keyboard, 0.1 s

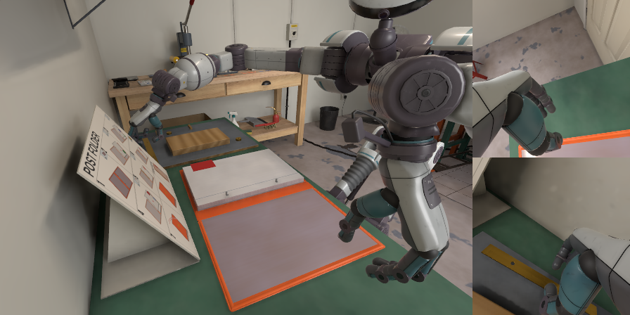R -377 393 912, 0 100 0, -89 0 -45, 17, tips 25 32 133, 25 84 135, 8 54 93. L 191 326 284, -32 90 31, -55 -44 71, 41, tips 22 -28 153, 30 -88 154, 6 -89 154. Base. Camera 434, -2 46 89, 100 5 0

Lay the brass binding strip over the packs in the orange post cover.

R> f9 L> x1
